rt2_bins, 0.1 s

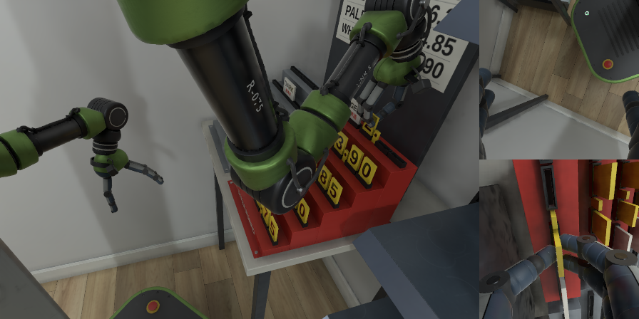R 548 -340 237, -4 12 -99, -74 66 11, 0, tips 0 -9 145, 12 8 146, -12 7 146. L 241 164 -28, 14 -44 -89, -83 43 -34, 126, tips 0 75 145, 12 -74 147, -12 -74 147. Base. Camera -70 -391 549, 65 43 -62, 55 -83 1

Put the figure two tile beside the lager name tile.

0 128 128 128 128 128 128 255 128 125 129 128 131 129 128 131 129 128 128 128 128 128 128 0 128 128 128 128 128 128 128 128 128 128 128 128
